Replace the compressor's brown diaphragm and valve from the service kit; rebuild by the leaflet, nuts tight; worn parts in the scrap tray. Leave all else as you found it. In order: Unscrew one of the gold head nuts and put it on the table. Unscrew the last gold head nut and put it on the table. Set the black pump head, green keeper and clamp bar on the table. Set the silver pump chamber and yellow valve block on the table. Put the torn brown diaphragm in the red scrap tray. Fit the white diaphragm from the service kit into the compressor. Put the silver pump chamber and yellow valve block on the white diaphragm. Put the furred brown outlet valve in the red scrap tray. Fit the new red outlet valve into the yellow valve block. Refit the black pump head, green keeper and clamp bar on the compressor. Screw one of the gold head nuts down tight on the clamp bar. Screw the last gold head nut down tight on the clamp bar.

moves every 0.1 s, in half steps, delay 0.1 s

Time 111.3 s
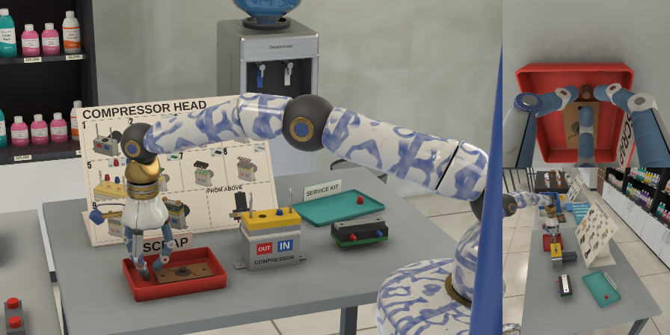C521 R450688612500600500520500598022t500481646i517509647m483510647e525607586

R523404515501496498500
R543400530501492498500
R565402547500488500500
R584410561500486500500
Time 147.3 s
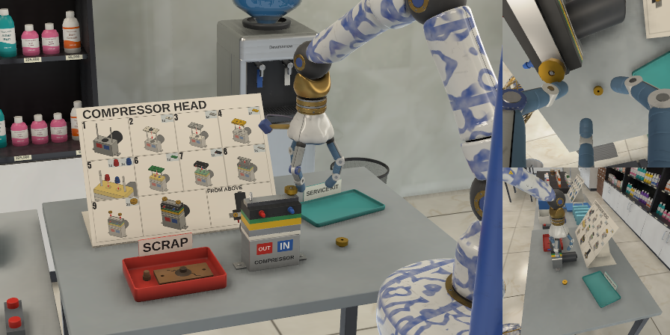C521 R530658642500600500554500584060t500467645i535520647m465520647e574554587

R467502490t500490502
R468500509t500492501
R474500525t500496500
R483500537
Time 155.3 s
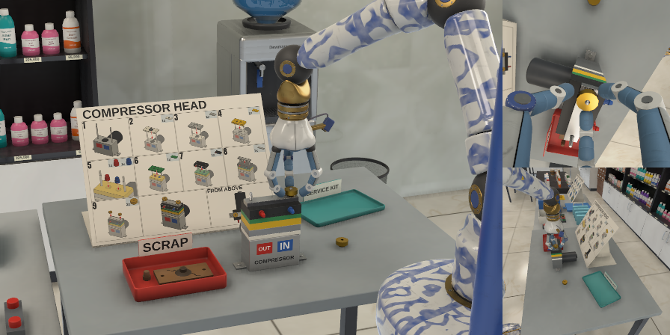C521 R520659636500600500519500402034t500475646i522513646m478513647e586560603

R500500500498428499500
hold
hold
hold
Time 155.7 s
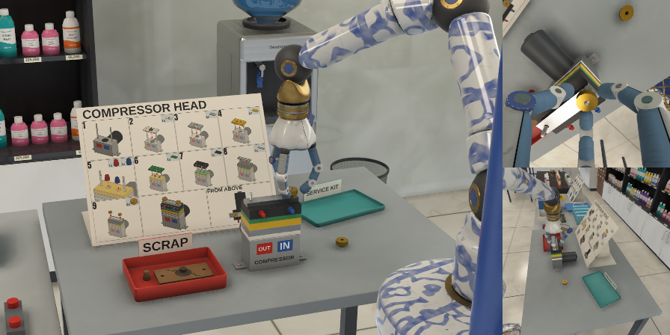C521 R520659636500600499558500419034t500475646i522513646m478513647e589562608

R501500498t500502500i498499500m502499500
Rt500504500i496498500m504498500
R499498498t500504500
Rt500504500i496498500m504497500
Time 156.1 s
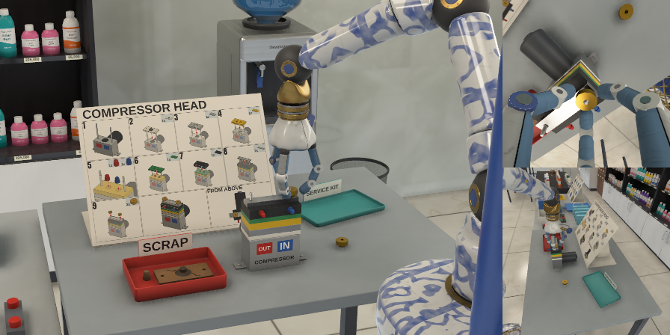C521 R520659635500600499558500419029t500478646i520511646m480511647e589562607

R500500500500502500500t500504500i496498500m504497500
R500500500500510500500t500502500i498499500m502499500
R500500500502542501500t500503499i495497498m505497498
R500500500502576501500t500507496i489494494m511494494
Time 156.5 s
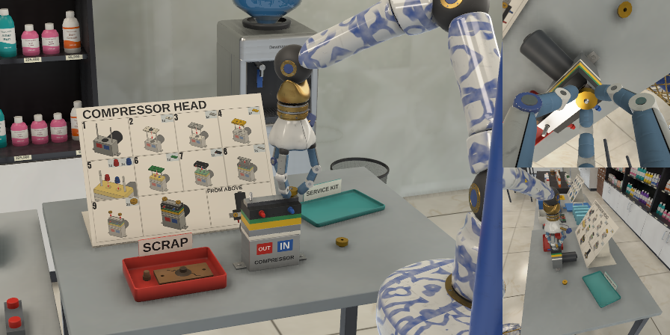C521 R520658635500600499553500415024t500481647i517510647m483510647e589562607

R500500500500592500500t500512494i484491491m516489490
R500498500499596502500t500513493i482491490m517488489
R500498500499596502500
R500498500502596501500m516489490
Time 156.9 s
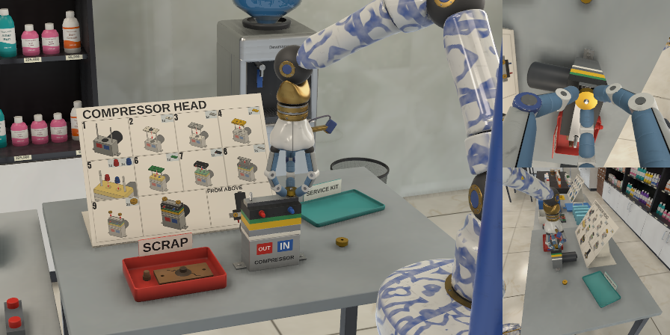C521 R520659635500600500490500401020t500482645i516509646m485510646e585560603

R500498500500596500500i484492491
R500498500500596500500
R500498500499596502500
R501498498502596501500
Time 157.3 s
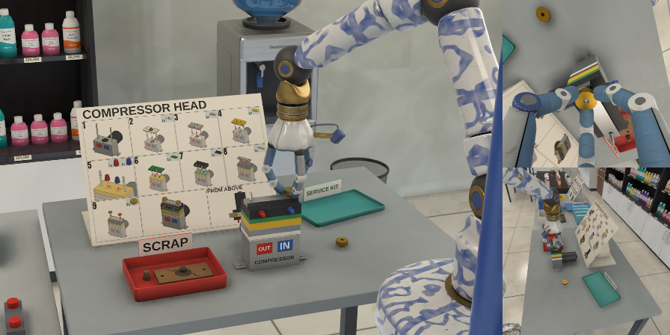C521 R520659635500600500428500430020t500482645i516509646m485510646e582558599

R501498498502596501500i483492491m515488491
R501498498500596500500
R501498498499596502500
R501498498499596502500
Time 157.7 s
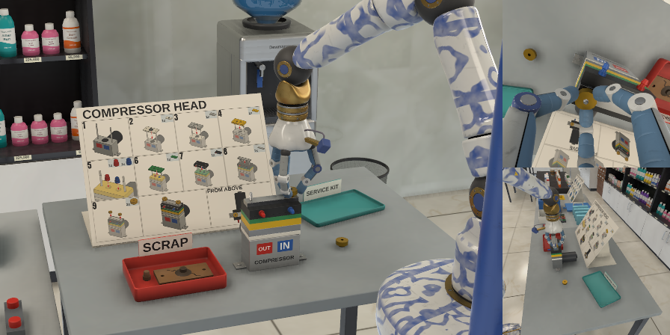C521 R520659635500600500400500502020t500482645i515509645m484509646e578556594

R501498498500596500500
R501498498500596500500
R501498498502596501500
R501498498501596502500
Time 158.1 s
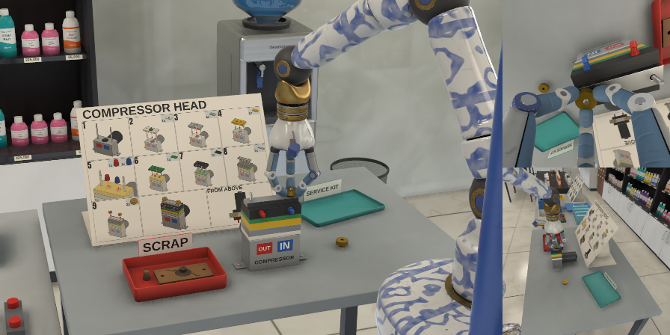C521 R520659636500600500419500559020t500482645i516508645m484509646e576556592

R501498498499598502500
R499498498500598500500
R499498498500596500500
R499498498502596501500
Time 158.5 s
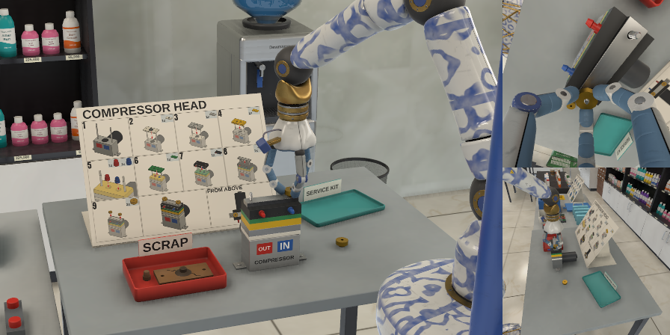C521 R520659636500600500476500597020t500482645i516508646m485509646e574555589

R499498498502596501500
R498498499499592502500i481495490m513487491
R500498500499570502500
R501498498500548500500t500509496i483502493m509484492
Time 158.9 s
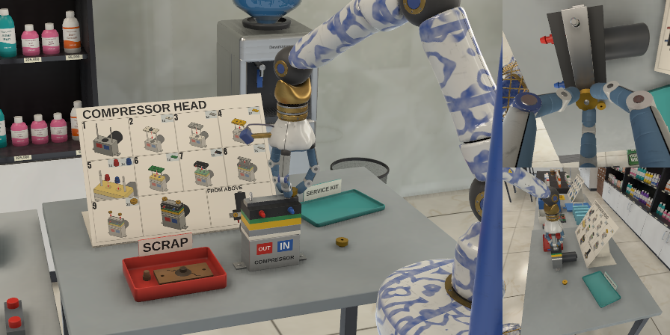C521 R520659635500600500545500589019t500483645i517503645m487513646e571555586

R501498498500536500500t500510495i480503492m510481490
R500500500500496500500t500511495i479503491m511479489
hold
Ri479503491m511479490
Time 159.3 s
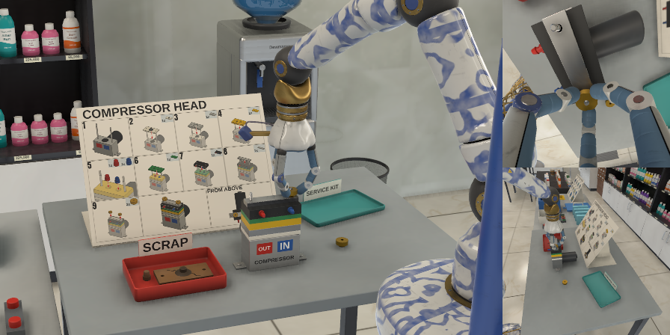C521 R520659636500600500550500587019t500483645i516505645m485512646e570555586

hold
R502498499500502500500
Rt500509496i482502493m512483491
Rt500504499i493500498m505493497
Rt500499500i501500500m500501500
Ri501501500m499501500
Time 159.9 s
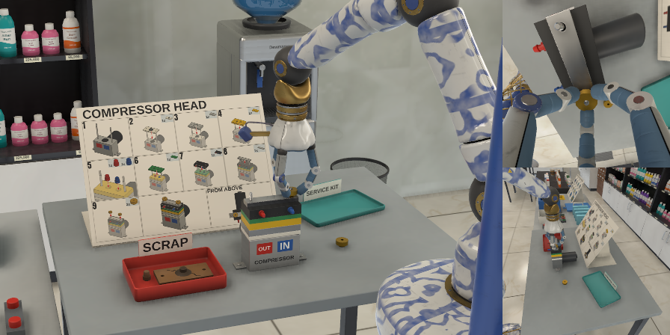C521 R520659636500600500549500587020t500483645i517505646m484511646e570555586

Rt500498500i501502500m498501500
Rt500498500m498500500
Rt500496500i502503500m497501500
Rt500497500i502502499
R500500500t500499500i502502499
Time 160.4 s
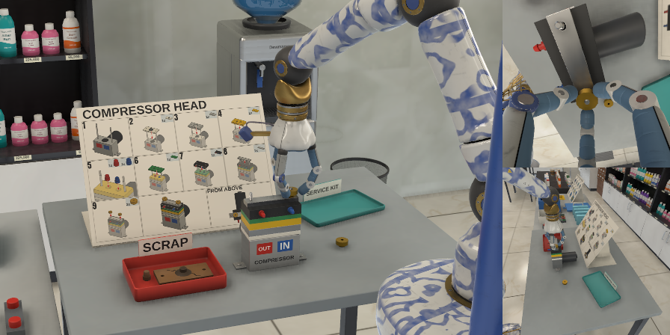C521 R520659635500600500550500587027t500479645i520507646m481513646e570555586

Rt500499500i502502500m498501500
Rt500498501i501503501m498500500
R500486500t500497501i501504501m498500500
R500472500t500497501
R500462500
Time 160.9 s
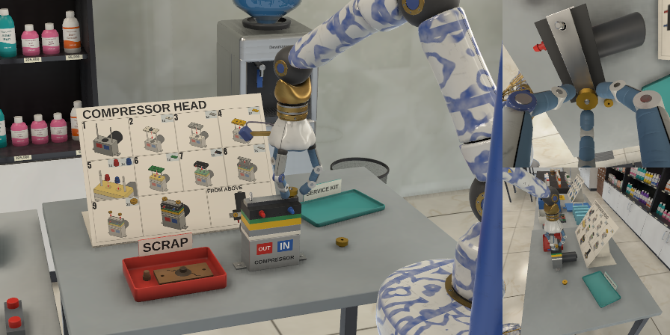C521 R520658635500600500550500587032t500477646i522510646m479513646e571555586

R502460501
R514472508500490500500
R530488517500476500500
R557504532500452500500
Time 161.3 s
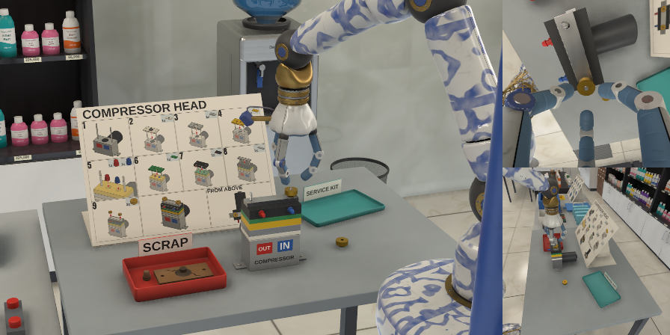C521 R522651636500600500545500589035t500475646i522512646m478513647e574553584

R582514547498432499500t500499500
R598538556499420498500
R598566556501418498500
R579590544500432500500
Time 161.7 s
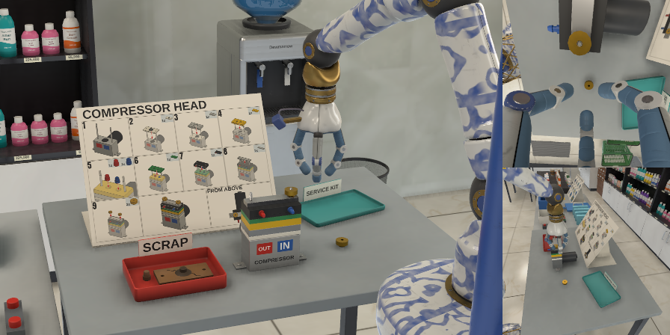C521 R536654645500600500505500600035t500474646i522512646m478513647e579553587

R555600531500452500500
R528602517501474498500
R508598507
R500580500
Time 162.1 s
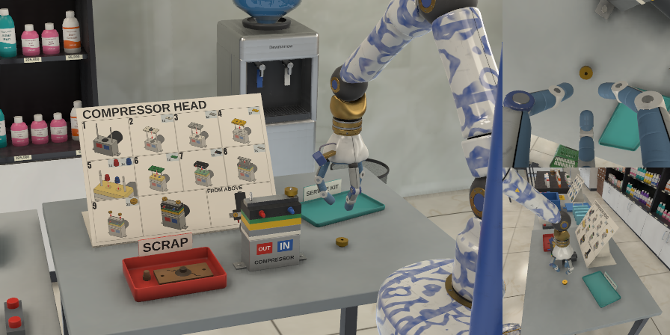C521 R549677652500600499468501595035t500474646i522512646m478513647e579561602

R500554500
R500526500
R501510498
hold
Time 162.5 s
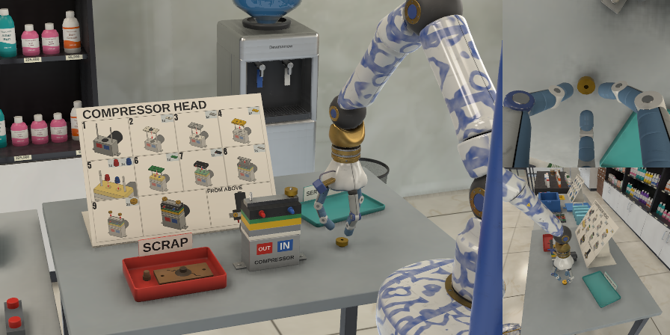C521 R549687652500600500469501595035t500474646i522512646m478513647e577564605

hold
R500506500
R499516502499498502500
R501526502
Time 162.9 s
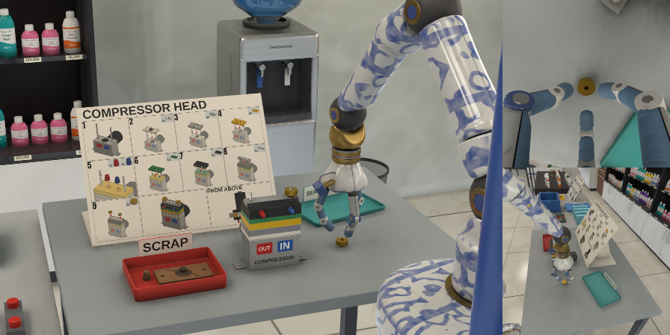C521 R549687652500600500469500595035t500474646i522512646m478513647e577564605

R502532501
R500528500
R500520500
hold
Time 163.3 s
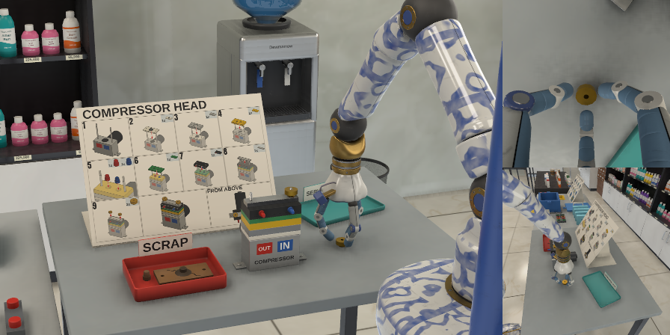C521 R549693652500600500468500595035t500474646i522512646m478513647e576567609

hold
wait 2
Rt500502500i498500500m502498500
Rt500508500i497499500m504497500
Rt500509500
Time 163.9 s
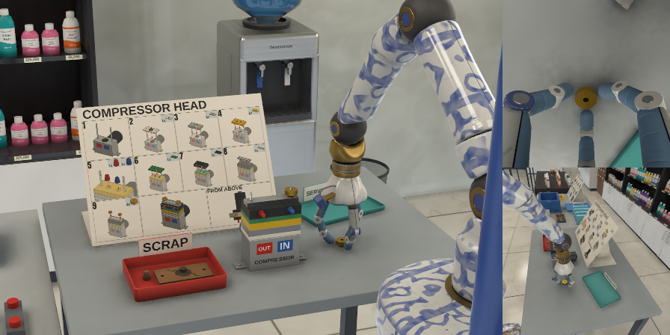C521 R549694652500600500468500595035t500474646i522512646m478513647e575568609

Rt500504500i497498500m504497500
Rt500504500i497498500m504497500
Rm504498500
Rt500501500i500500501m501500500
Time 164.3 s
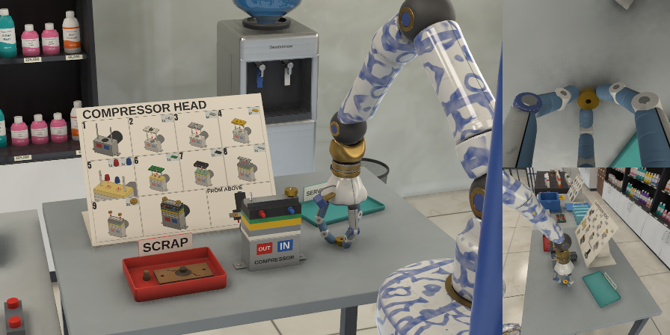C521 R549694652500600500468500595024t500481646i519511646m482510647e575568609

Rt500503498i495497498m506497497
Rt500508496i489494495m511494494
Rt500510495i486492492m514492492
Ri487493493m513493493
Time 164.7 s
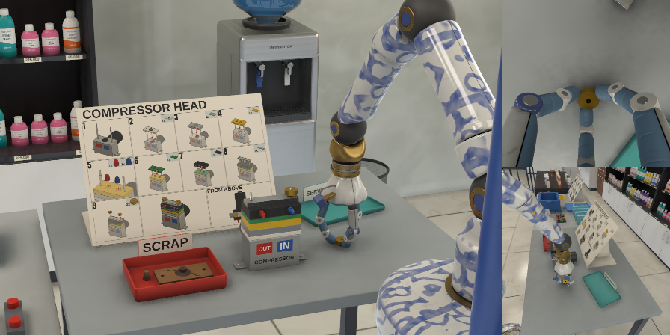C521 R549694652500600500468500595022t500483646i518510646m484509646e575568609

hold
R500498500
R500486500
R500466500
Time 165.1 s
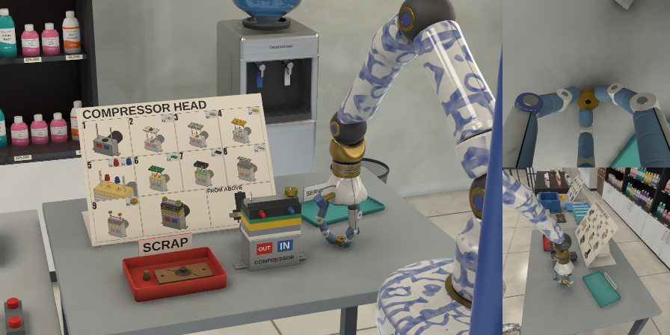C521 R549694652500600500468500595020t500483646i517510646m484509646e575568609

R501438498
R499416498
R491402495500496500500
R478398489501490498500
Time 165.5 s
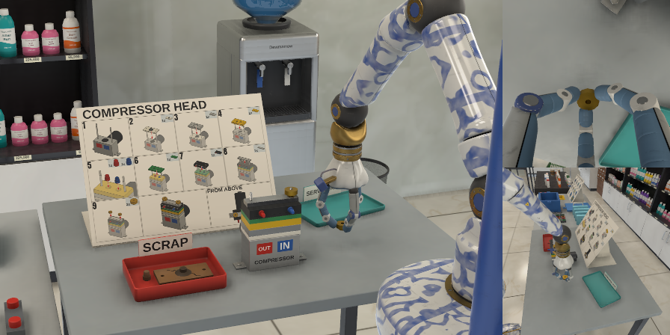C521 R549683652499600500468500595020t500483646i517510646m484509646e578562603

R451396477501476498500
R423396464498462499500
R404398457498454499500
R393400451498448499500
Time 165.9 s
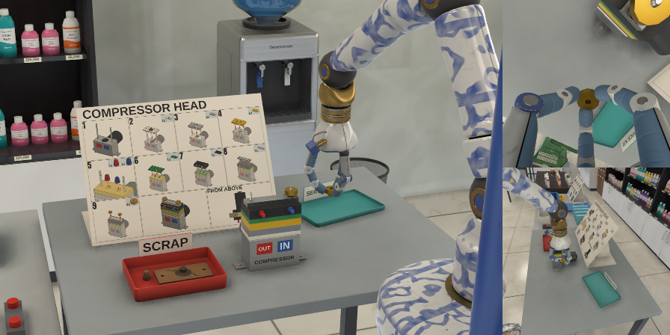C521 R540661648499600500453499588020t500483646i517510646m484509646e581555592

R390414450501446498500
R390432450500446500500
R392464451498448499500
R399496453498450499500
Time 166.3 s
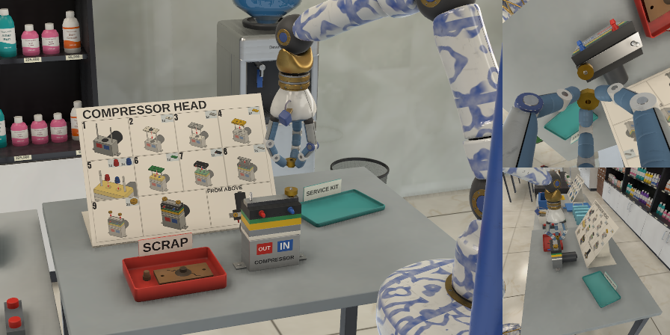C521 R518643638500600501424500565020t500483646i517510646m484509646e576554587

R421532464500462500500
R449554476499476502500
R476554489499488502500
R492540498
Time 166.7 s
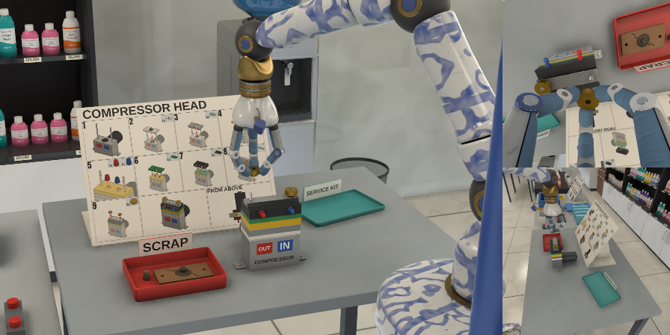C521 R501648630500600500409501541020t500483646i517510646m484509646e567559591

R500520500
R500508500
hold
hold
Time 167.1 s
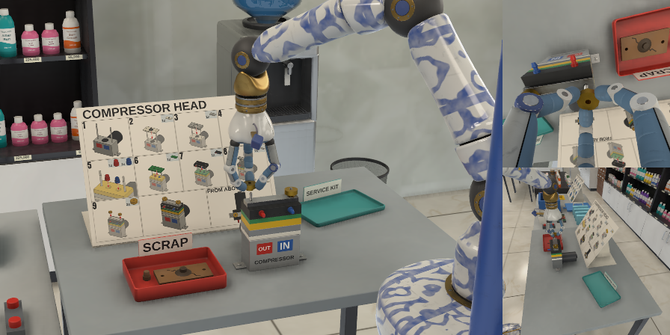C521 R500653629500600500408500540020t500483646i517510646m484509646e566560592

hold
R502500499
R505502497
R505506497
R502508501
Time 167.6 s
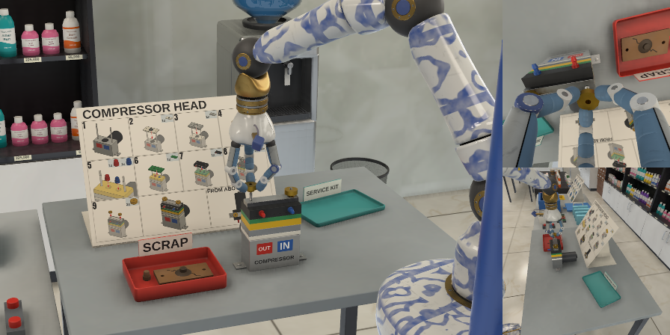C521 R501654629500600500408500540020t500483646i517510646m484509646e566560592

R500510500
R500510500
R500510500
R500510500
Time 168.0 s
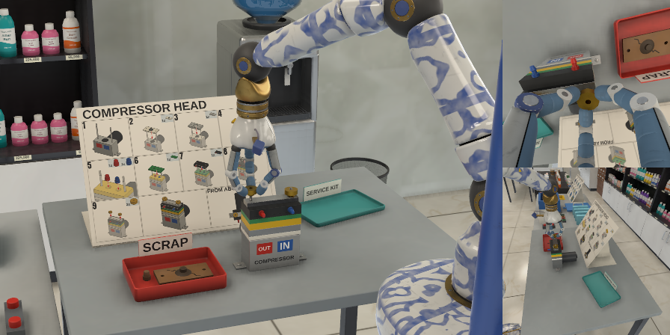C521 R501656629500600500408500540020t500483646i517510646m484509646e566560592

R500510500
R500508500
hold
R500500500
